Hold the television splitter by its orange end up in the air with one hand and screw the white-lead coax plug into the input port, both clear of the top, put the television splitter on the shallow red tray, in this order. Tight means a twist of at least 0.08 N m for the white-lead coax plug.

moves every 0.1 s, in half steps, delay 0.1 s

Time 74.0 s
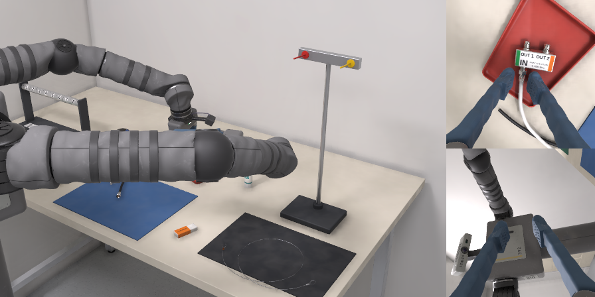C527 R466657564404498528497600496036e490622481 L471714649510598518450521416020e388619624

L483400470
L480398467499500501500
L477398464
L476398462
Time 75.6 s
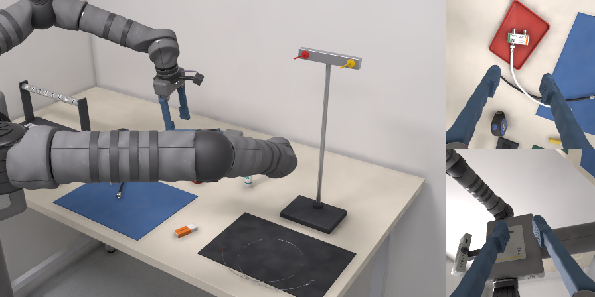C527 R466657564404498528497600496036e490622481 L464678637510598517450520416060e378589629

hold
hold
hold
hold
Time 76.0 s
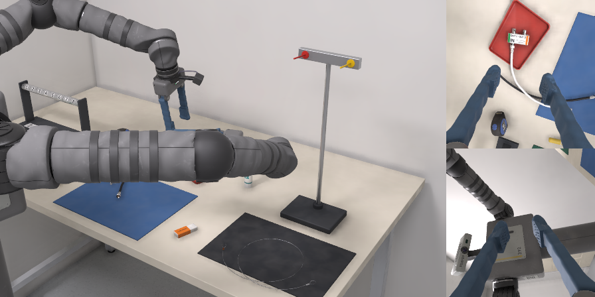C527 R466657564404498528497600496036e490622481 L464678637510598517450520416060e378589629

done
